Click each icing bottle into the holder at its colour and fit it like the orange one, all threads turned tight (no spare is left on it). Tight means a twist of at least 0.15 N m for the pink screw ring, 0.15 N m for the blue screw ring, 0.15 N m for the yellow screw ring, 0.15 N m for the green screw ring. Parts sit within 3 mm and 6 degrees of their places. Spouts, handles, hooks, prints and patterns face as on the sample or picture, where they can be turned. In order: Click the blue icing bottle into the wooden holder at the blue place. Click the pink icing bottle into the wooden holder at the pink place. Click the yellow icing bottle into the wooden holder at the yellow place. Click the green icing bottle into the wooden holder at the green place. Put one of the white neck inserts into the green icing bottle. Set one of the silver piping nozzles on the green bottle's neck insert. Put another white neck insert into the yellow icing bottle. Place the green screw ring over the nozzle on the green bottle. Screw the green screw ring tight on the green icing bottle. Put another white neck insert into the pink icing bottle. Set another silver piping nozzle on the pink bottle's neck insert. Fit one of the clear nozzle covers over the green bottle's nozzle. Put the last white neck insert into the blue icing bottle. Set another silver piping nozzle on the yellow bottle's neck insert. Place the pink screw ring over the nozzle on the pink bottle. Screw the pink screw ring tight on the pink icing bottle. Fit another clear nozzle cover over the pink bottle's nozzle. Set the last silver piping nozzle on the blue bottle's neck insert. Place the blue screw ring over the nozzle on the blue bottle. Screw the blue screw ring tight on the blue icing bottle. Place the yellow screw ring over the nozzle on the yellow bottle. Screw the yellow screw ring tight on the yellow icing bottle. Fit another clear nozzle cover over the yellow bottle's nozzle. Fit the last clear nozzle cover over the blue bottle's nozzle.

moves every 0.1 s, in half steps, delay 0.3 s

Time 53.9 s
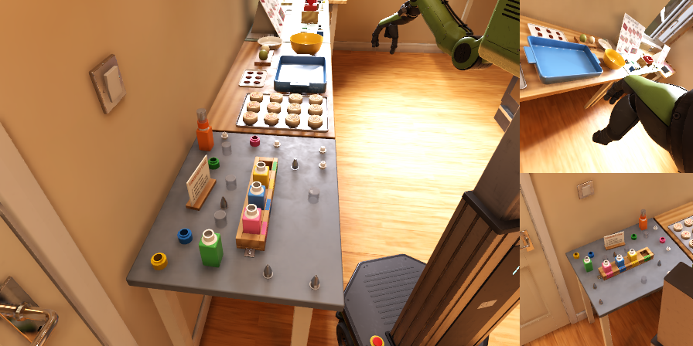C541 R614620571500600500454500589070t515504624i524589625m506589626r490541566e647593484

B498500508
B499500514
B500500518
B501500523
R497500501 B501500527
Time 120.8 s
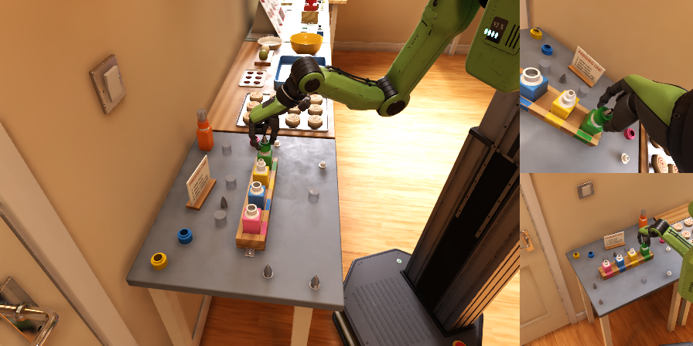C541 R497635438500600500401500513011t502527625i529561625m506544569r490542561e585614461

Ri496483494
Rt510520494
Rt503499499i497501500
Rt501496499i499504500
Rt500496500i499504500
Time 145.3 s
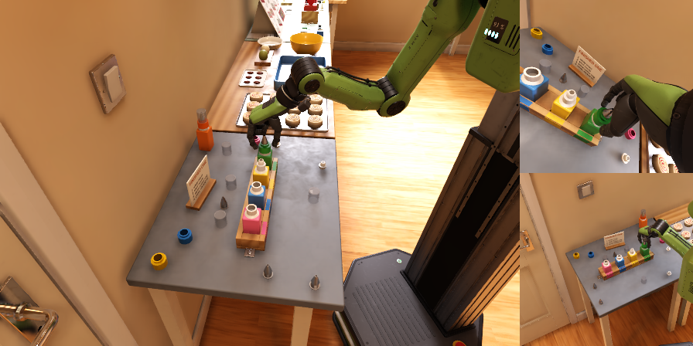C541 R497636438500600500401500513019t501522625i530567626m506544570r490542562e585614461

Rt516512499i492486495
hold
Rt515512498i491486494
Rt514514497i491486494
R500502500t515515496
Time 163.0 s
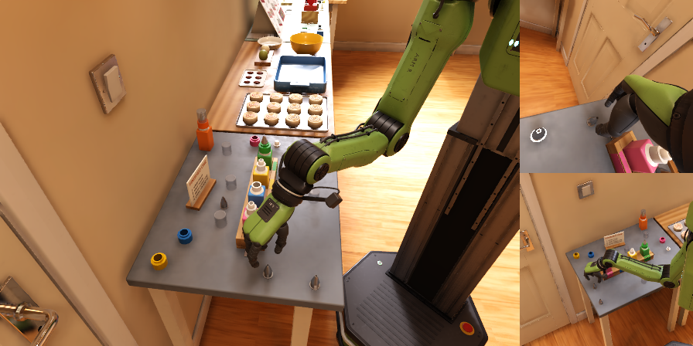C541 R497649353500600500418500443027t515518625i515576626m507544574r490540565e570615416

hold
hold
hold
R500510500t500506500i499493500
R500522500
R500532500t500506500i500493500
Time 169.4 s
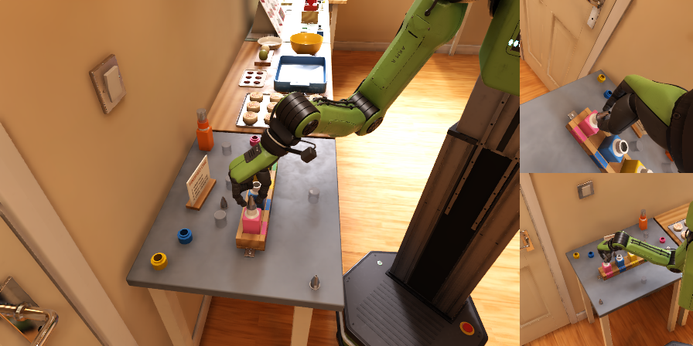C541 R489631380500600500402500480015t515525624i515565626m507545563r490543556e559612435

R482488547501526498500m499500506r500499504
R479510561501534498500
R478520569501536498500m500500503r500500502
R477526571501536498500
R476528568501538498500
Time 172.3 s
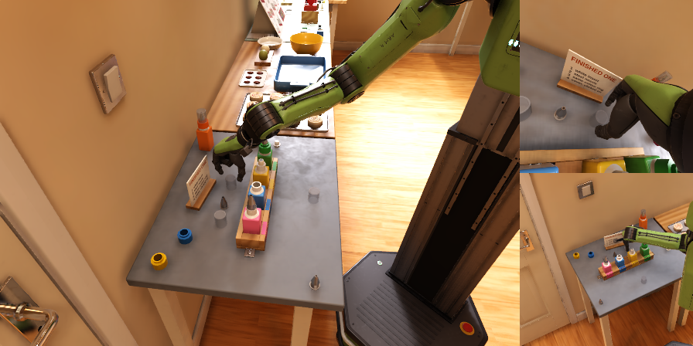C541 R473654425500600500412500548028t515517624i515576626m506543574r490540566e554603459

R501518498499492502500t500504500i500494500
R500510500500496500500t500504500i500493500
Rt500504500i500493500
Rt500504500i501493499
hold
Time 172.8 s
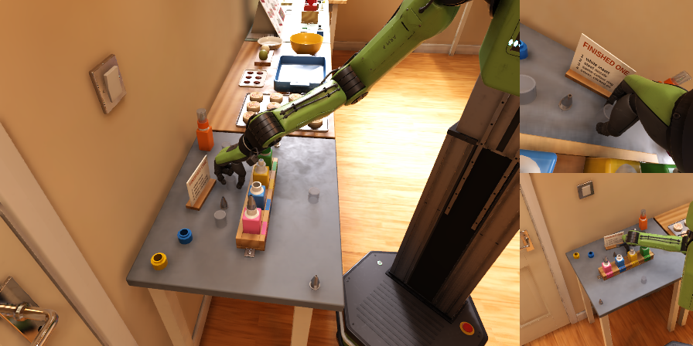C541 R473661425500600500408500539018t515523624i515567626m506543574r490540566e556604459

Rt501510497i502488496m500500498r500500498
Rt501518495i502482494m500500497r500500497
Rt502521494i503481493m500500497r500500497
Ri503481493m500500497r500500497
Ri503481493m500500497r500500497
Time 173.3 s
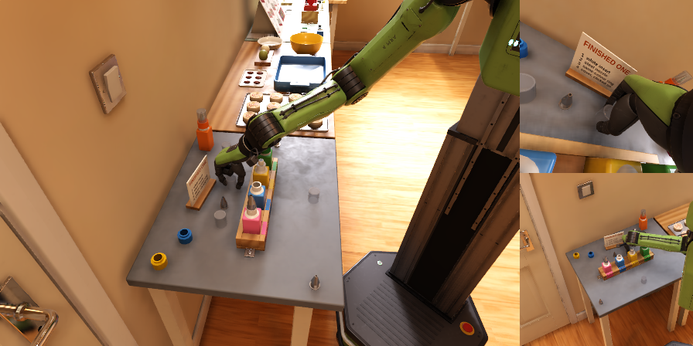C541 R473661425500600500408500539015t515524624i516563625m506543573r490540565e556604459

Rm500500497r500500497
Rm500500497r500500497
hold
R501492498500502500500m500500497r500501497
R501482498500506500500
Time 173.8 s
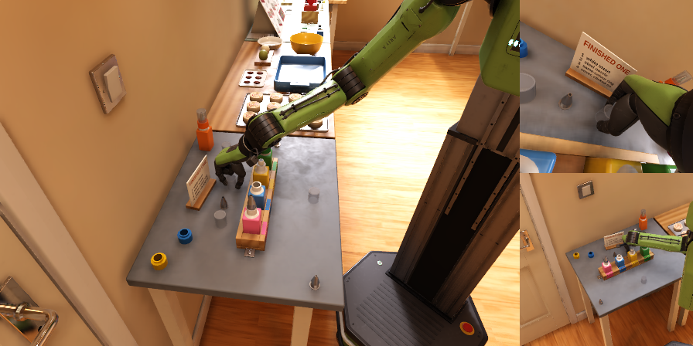C541 R473661425500600500408500539013t516525624i515562625m506544568r490540559e556604459

R500468500500514500500m500500497
R500454500500520500500m500501498r500501499
R500448500500522500500
R500450500500520500500
R500462500500516500500
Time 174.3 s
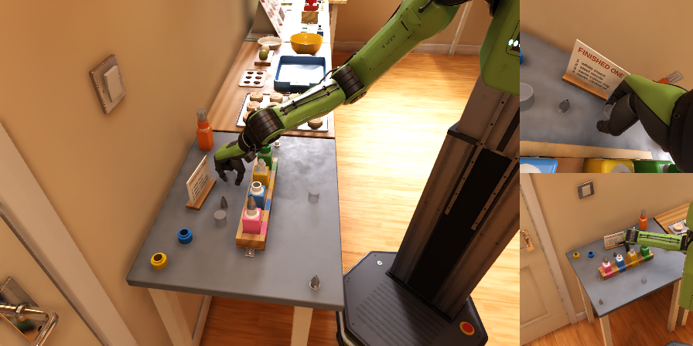C541 R473654425500600500412500547013t516525624i515563625m507544564r490542556e555603459

R500476500500510500500
R500490500
hold
hold
hold
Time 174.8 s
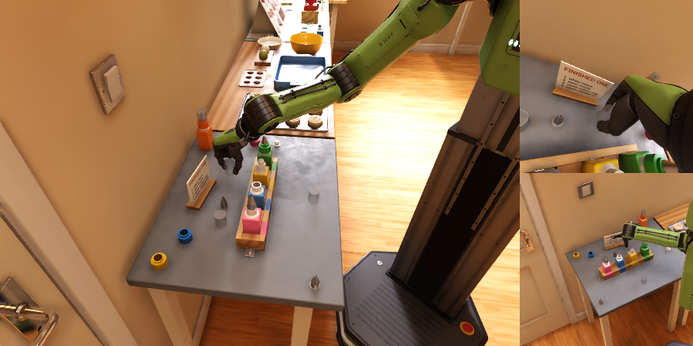C541 R473646425500600500418500558013t516525624i515563625m507545563r490542556e552602458

B500500496
B500500484
B500500466
R501500503 B500500449
R502500505 B500500438
R503500504500502500500 B500500433
B500500434
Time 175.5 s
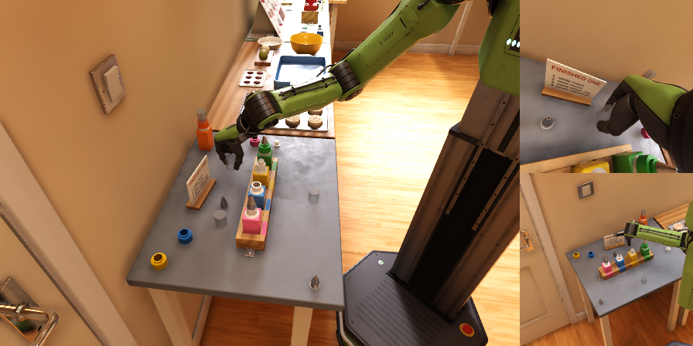C541 R474646436500600500422500563013t516525624i515562625m507545563r490542556e556602466

B500500441
B500500453
B500500469
R499500497 B500500486
R497498496500498500500
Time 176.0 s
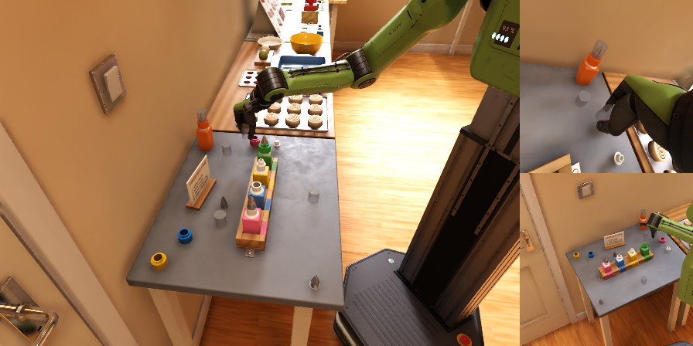C541 R486646472500600500440500580013t516525624i515563625m507545563r490542556e572602482

hold
hold
hold
hold
R501492498500502500500
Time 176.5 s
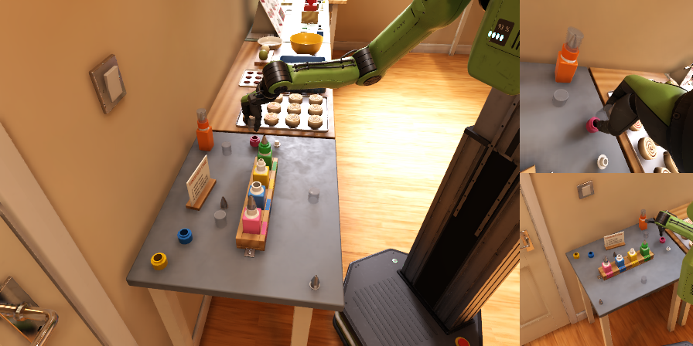C541 R488646478500600500442500582013t516525624i515562625m507545563r490542556e573602483

R502482492
R504466478501498498500
R507456461501492498500
R511452445499480497500
R514454434499470497500
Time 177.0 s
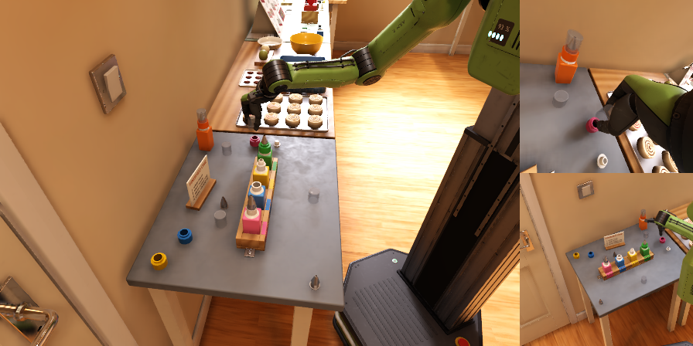C541 R489643477500600500443500582013t516525624i515563625m507545563r490542556e573601483

R516458430499466497500
R516464430499466497500
R515470432500464500500
R514472434500464500500
R516474434499466502500
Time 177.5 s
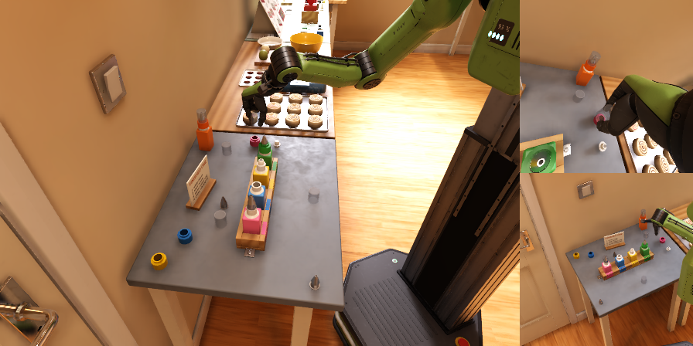C541 R492632463502600500428501569013t516525624i515562625m507545563r490542556e573603479

R515476432499466502500
R514488438499466502500
R512500448499472502500
R507520468499482502500
R502532487500490500500
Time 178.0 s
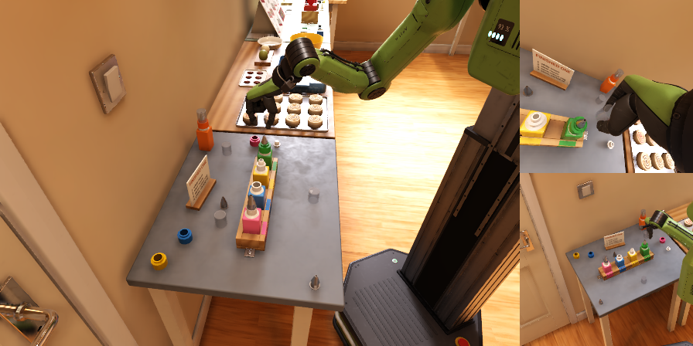C541 R496624444500600501408500539013t516525624i515562625m507545563r490542556e575609470

R501530498500496500500
R501516498
R501506498500500500500
hold
R500500500500500500500
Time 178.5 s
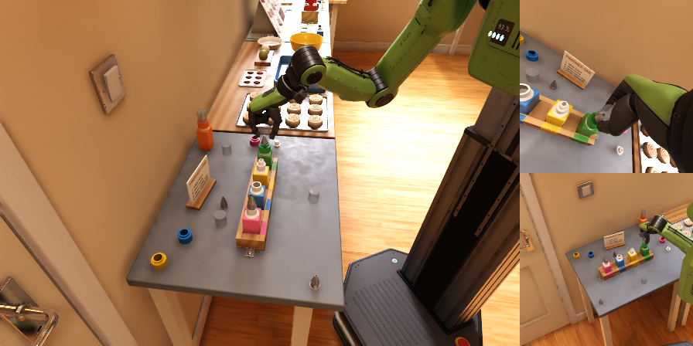C541 R497629438500600500404500527014t516525624i515563625m507545563r490542556e579611467

hold
hold
R500502500
R499506497500498500500
R499510497
R500510500500498500500
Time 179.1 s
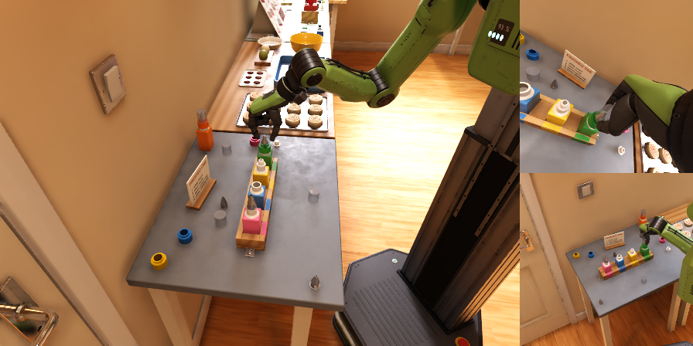C541 R497630438500600500404500527014t516525624i515563625m507545563r490542556e579611468

R500510500
R500510500500498500500t500520494m500501499r500501500
R500508500
R500504500
hold
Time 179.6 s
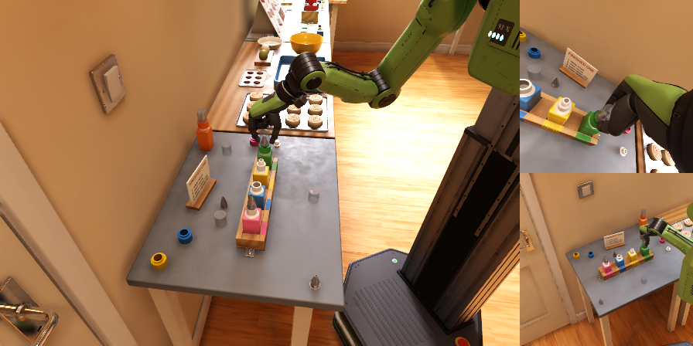C541 R497632438500600500403500525014t516525624i515563625m507545563r490543556e581611467

hold
R500504500
R500508500500498500500
R500512500
R502514501
R501518503
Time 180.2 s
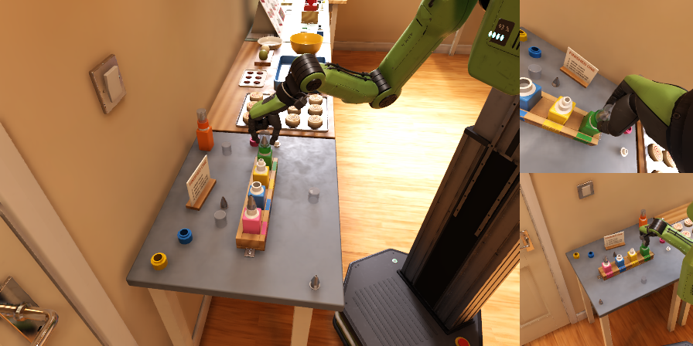C541 R497633438500600500403500524015t515525624i515563625m507546562r490543556e581611467

R499522502501498498500
R501524503
R501526503
R500528504t503519495i504480493
R500530504499498497500
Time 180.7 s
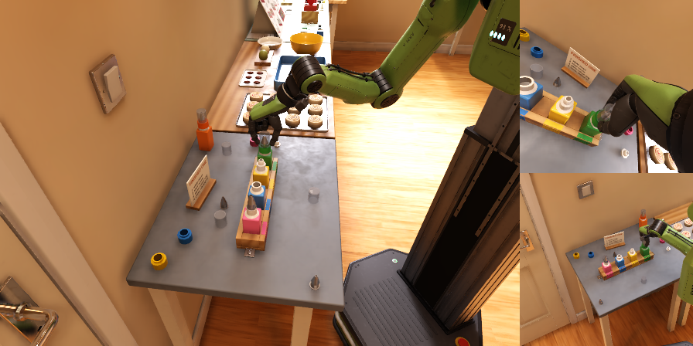C541 R497634438499600500403499523015t514525623i515563625m507546562r490543556e581612467

R496502500500500500500
R496502500
hold
hold
hold
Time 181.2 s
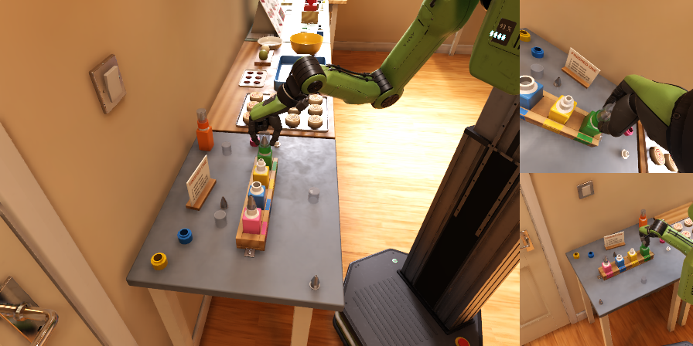C541 R497634438498600500403499522015t514524624i517562625m507546562r490543556e582612467

hold
Rt503520496i501483494
R496502498499502497500t502510499i500492498
R496500498t501500500i501500500
R498500499501502498500t500498500i501501500
Rt501498500i501503500
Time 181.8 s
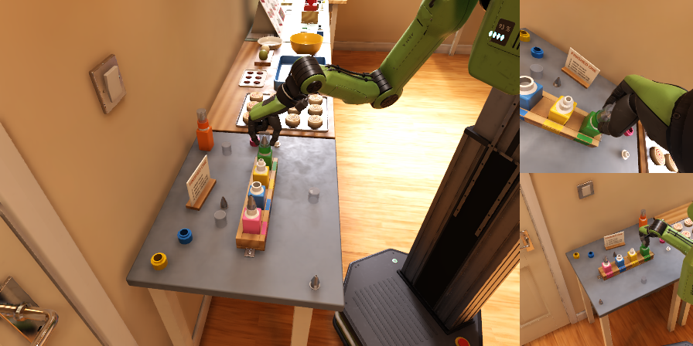C541 R497634438499600500403499522016t513523624i516562625m507546562r490543556e581612467

R498492499500502500500t501497500i500504500
R498478499500504500500t502494500i500510500m500499503r500499503
R500458500500506500500i499509500m500499506r500499505
R501448503500508500500t501499500i498506500r500499505
R503458512500512500500t501502500m500500506r500499505
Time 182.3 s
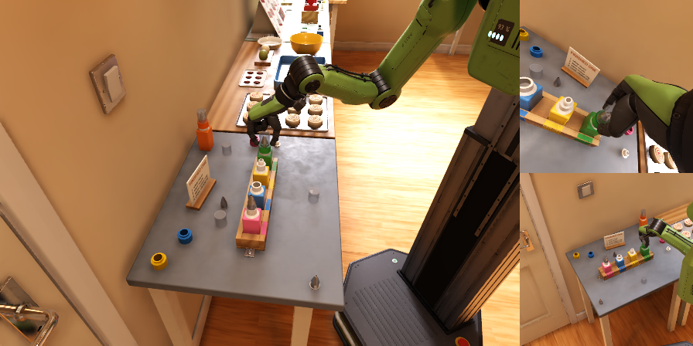C541 R496632437500600500403500524022t513519624i517566625m507546562r490543556e579611466

R508480529501518498500i499501500m500500505r500499505
R515512547501526498500m500499505r500499504
R520538565501532498500i500501500
R524552574501536498500
R526556575501536498500
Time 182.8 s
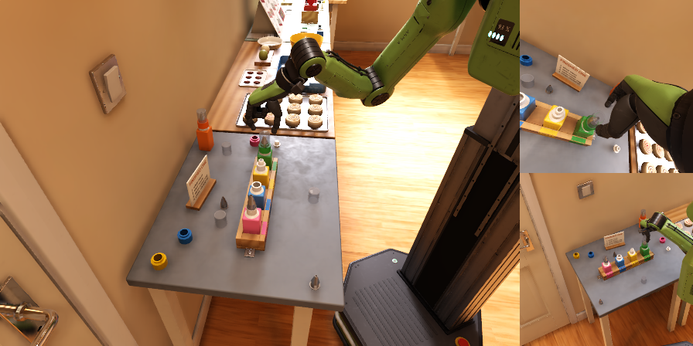C541 R497623441500600500407500536027t515518624i515574625m507544572r490541565e576609471

R523560576500534500500
R523564576502532501500
R523564571501528503500
R520560561501520503500
R513552542500506500500
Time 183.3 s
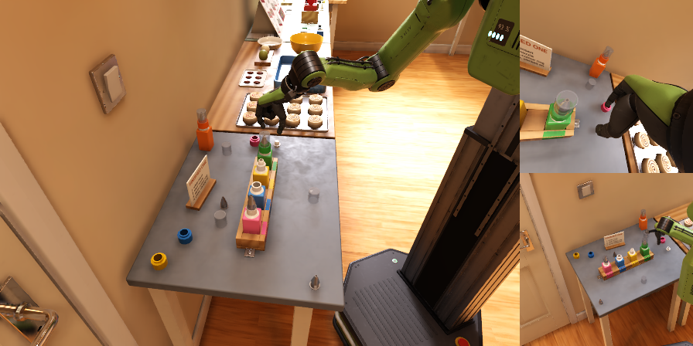C541 R504638461501600500423501564027t515518624i515575625m507543574r490541566e586604485

R509542522500494500500
R505526509500492500500
R501512503500494500500
hold
hold
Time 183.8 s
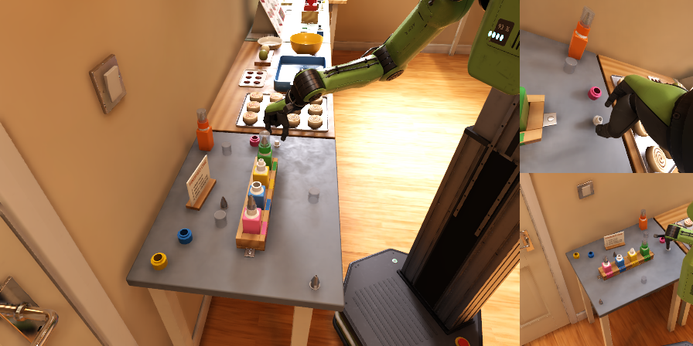C541 R508653473500600500429500570027t515518624i515575625m507543574r490541566e592602491

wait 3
R499506502500496500500t500505500i500495500
R501514503500492500500
R501522503500488500500i500495500
R502522501499488502500t500503500i500495500
R502518501499490502500t500503500i500495500
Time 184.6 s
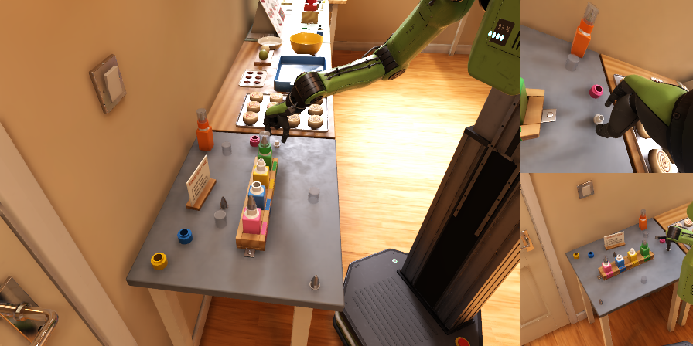C541 R508654473500600500426500567023t515520624i515573625m507543574r490541566e593601491

R500510500500494500500t500503500i500495500
Rt500504500i500495500
Rt500504500i500495500
Rt500504500i500495500
Rt500504500i501495500
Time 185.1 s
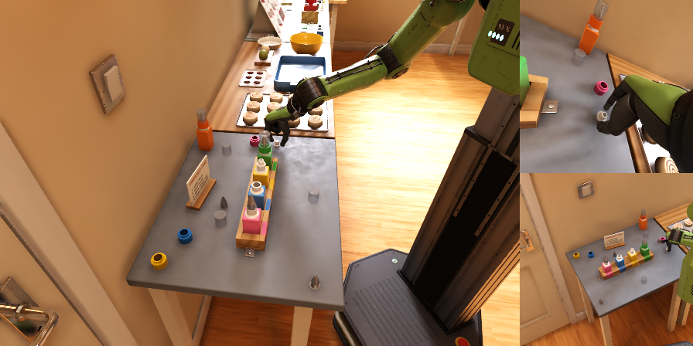C541 R508659473500600500421500561015t515525624i515566625m507543574r490541566e594601492

Rt500504500i501495500
Rt500504500i501495500
Rt500499500i500497500
Rt500505499i500494498r500500499
Rt501511497i501490496m500500497r500500497
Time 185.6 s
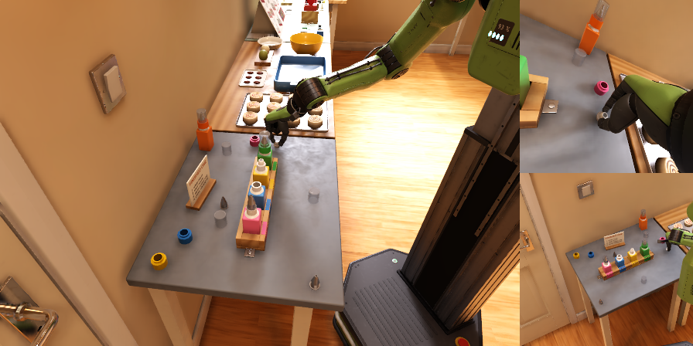C541 R508659473500600500421500561005t515531624i516558626m507543574r490541566e594601492

Rt501516495i502487494
Ri502488495m500500497r500500497
Ri502486495m500500497r500500497
Rt502514496m500500497r500500497
Rm500500497r500500497
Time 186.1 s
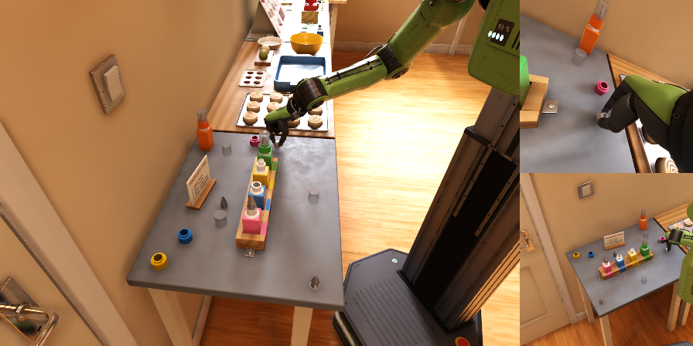C541 R508659473500600500421500561003t515532624i516556625m507544571r490541563e594601492

hold
Rm500500497r500501497
hold
Rm500500497
Rr499501499
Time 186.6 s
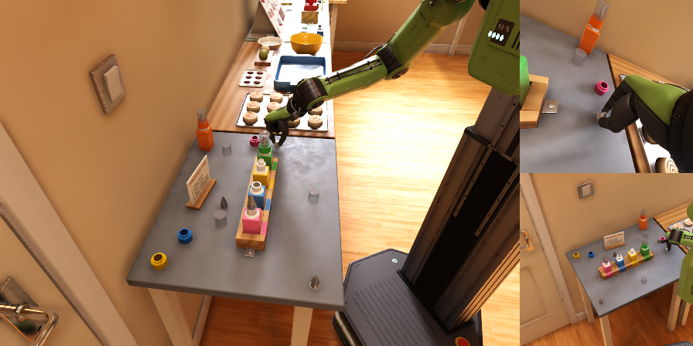C541 R508659473500600500421500561003t515532624i516556626m507544567r490541559e594601492

R500490500500502500500
R501476498502506501500m500501498r500501499
R499454497504510500500
R498436495504512500500
R496416485505514503500
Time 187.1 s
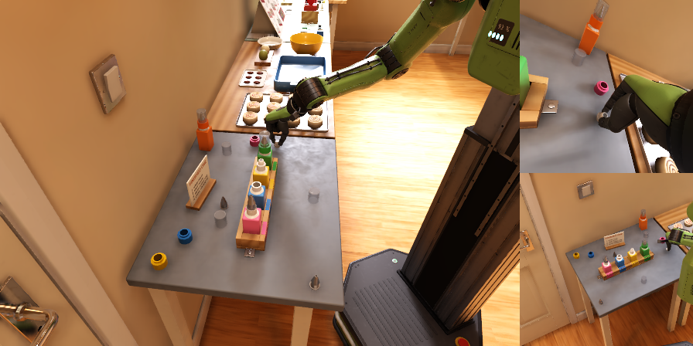C541 R508657473500600500422500562003t515532624i516556626m507544564r489542556e594601492

R495404473504514502500
R490404460503506499500
R488410446500494500500
R486422433496482498500
R484438423495474497500
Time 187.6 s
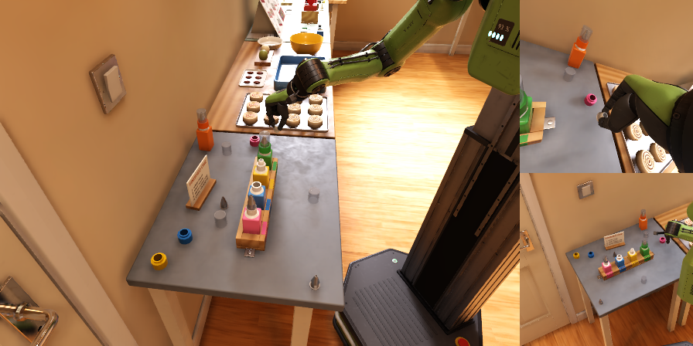C541 R507637469498600504429496571003t515532624i516556626m507545562r490543556e585601491

R481454420495468497500
R482468422495464497500
R484480423496462498500
R483486425496462498500
R485492426496464498500
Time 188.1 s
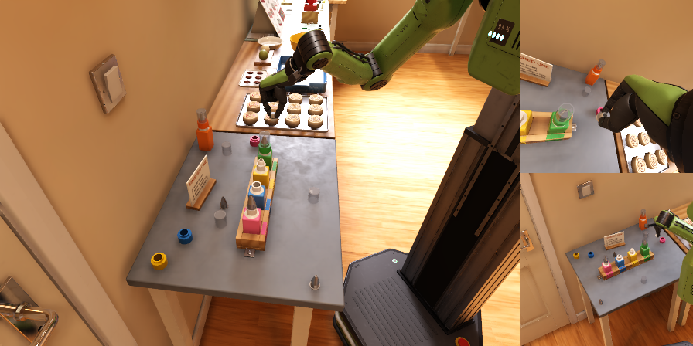C541 R503620452499600501418499557003t515532624i516556626m507545562r490543556e577605479

R485494426498464499500
R485498426498464499500
R483500425497464501500
R484502423499462502500
R484504423500462500500
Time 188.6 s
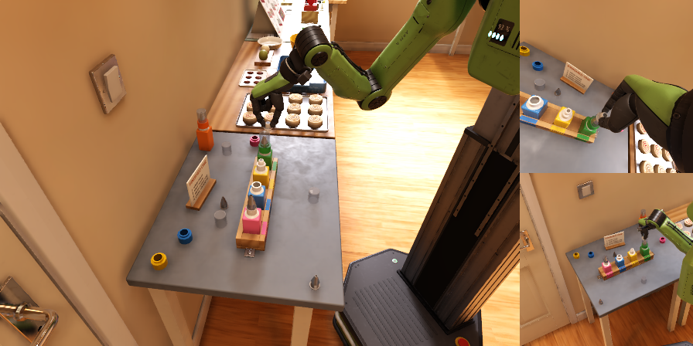C541 R498616431502600498402502522003t515532624i516556626m507545562r490543556e571611457

R485510422500464500500
R484518423501464503500
R486534427501466503500
R489546435501470503500
R494550457501482503500
